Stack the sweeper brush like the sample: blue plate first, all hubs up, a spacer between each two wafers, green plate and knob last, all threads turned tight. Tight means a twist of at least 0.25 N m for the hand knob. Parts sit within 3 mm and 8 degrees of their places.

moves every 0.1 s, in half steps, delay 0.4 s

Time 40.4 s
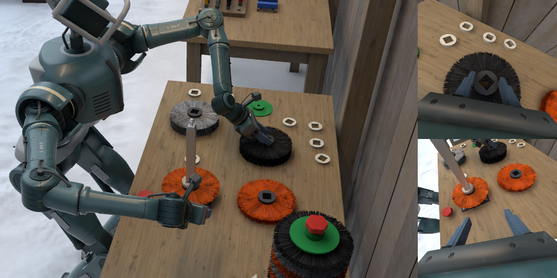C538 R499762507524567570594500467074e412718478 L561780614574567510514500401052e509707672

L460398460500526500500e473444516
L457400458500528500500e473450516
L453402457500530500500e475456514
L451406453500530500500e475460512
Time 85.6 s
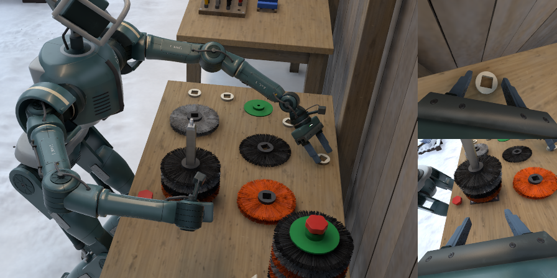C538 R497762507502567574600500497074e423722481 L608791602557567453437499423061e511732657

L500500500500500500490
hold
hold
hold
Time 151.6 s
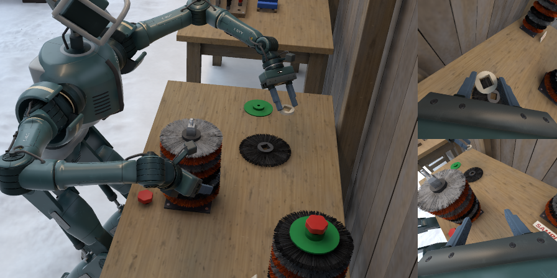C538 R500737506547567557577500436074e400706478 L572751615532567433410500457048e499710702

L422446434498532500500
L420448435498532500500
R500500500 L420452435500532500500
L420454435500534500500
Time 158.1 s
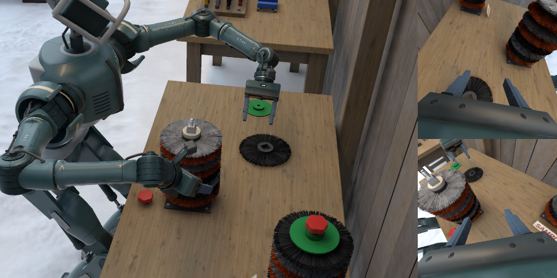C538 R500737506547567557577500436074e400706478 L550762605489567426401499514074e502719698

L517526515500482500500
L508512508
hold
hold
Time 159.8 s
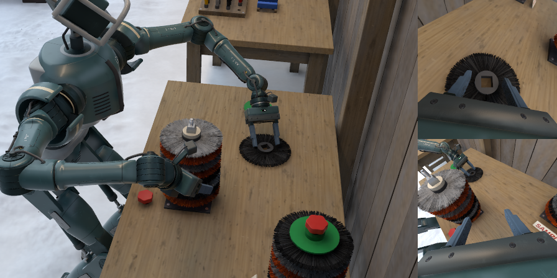C538 R500737506547567557577500436074e400707478 L560790613516567427402499478064e500729702

L500500500500500500490
L500500500500500500490
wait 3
L496486496500502500500
L490466493500504500500
L481434483500506500500
Re502500500 L475410477500510500500e498452506
L470396474500512500500
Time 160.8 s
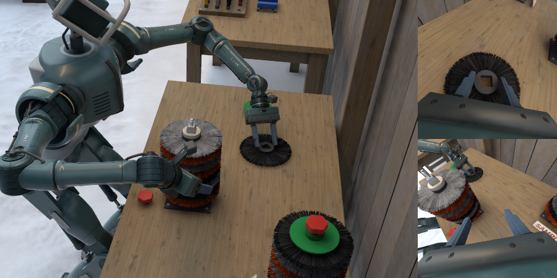C538 R500737506547567557577500436074e400707478 L560790613516567427402500478052e500730702

L466394472500512500500
L464396468500512500500
L464396466500512500500
L462398464500512500500
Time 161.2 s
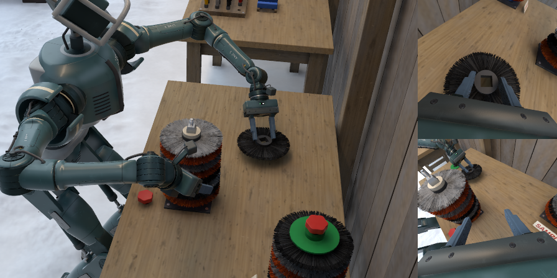C538 R501737506547567557577500436074e400707478 L556779610512567427401499483052e500723703

L460400462500514500500
L455402459500514500500e503458480
L455406457498514500500e503454476
L449408453498514500500
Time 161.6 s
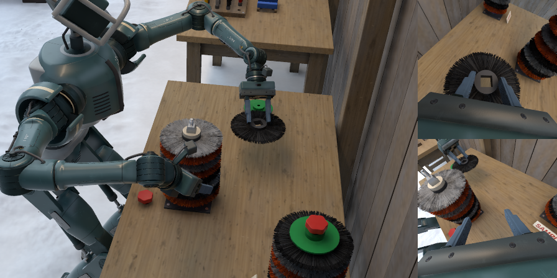C538 R500737506547567557577500436074e400707478 L549757603506567426400500491052e499714703

L445412451500514500500
L441420447500516500500
L436426442500516500500
L432440436500516500500
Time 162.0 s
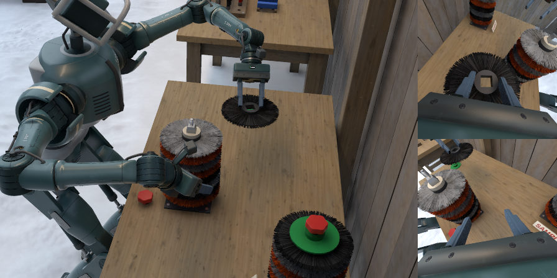C538 R501737506547567557577500436074e400707478 L540736595499567426400500500052e500705698

L426450430498518500500
L420466427498518500500e503466444
L418480427500516500500
L418498427500516500500
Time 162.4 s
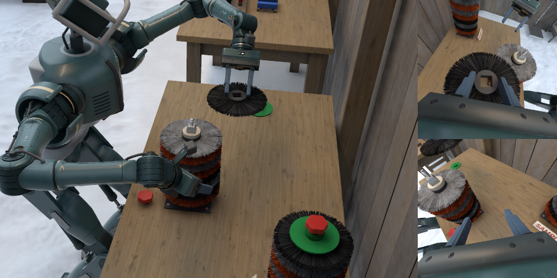C538 R500737506547567557577500436074e400707478 L528719584491567427401500511052e501697690

L424510432500514500500
L441516449498510500500
L460512468498508500500
L483508485
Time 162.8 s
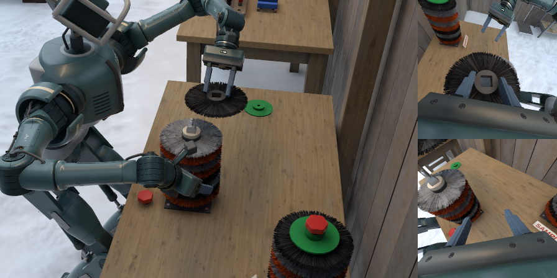C538 R500737506547567557577500436074e400707478 L511711568482567428403500524052e502690678

L496502494
hold
hold
hold
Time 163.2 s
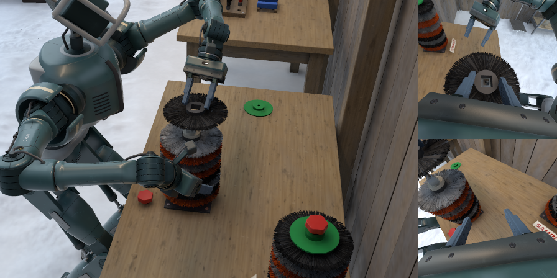C538 R500737506547567557577500436074e400707478 L499714557477567430405500532052e503689669

L498512498
L496526494500498500500
L496536494
L496538496
L498536498
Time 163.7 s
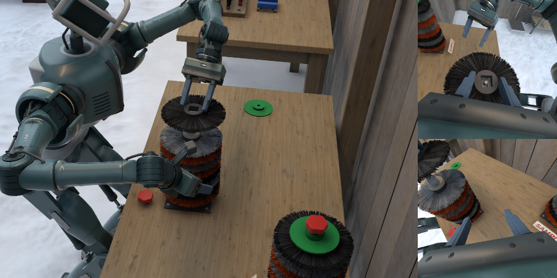C538 R500737506547567557577500436074e400707478 L498714556476567430405500532052e503689669

L498534500
L500530500
L500524500
L500514500
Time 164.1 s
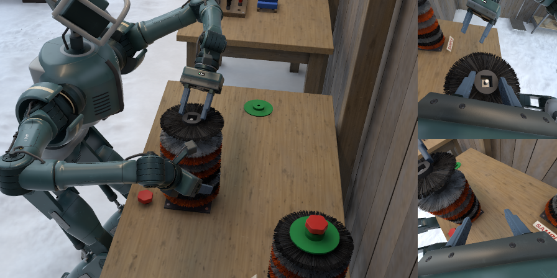C538 R500737506547567557577500436074e400707478 L497722555477567429405500531052e504691668

hold
hold
L500502500500500500522
hold
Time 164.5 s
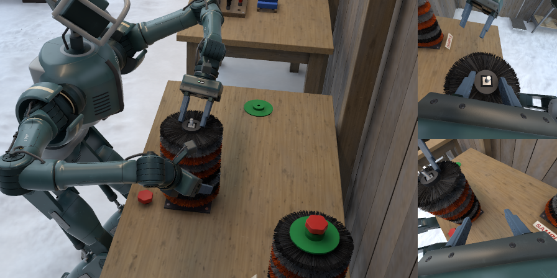C538 R500737506547567557577500436074e400707478 L497727555477567430405500531052e505694669

L500500500
hold
hold
hold
hold
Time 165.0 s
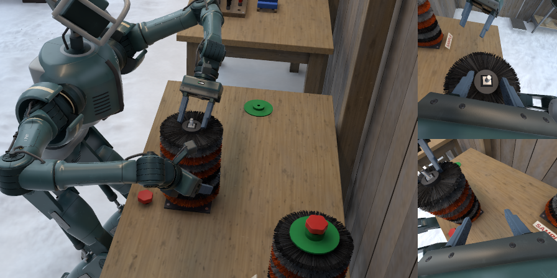C538 R500737506547567557577500436074e400707478 L497728555477567429405500531064e505694669

hold
L502498508
L507494522e495494520
L517488547
L528484574
L538484594
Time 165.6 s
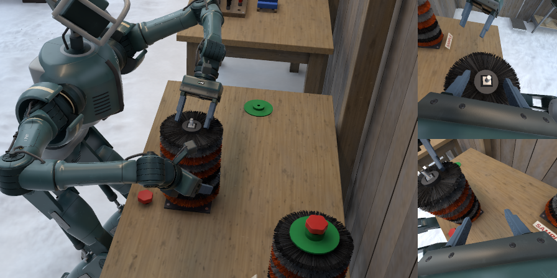C538 R500737506547567557577500436074e400707478 L497728555477567429405500531074e505694669

L542492602502500500500
L544502602
L546510601502498500500e475524578
L546518599504498500500
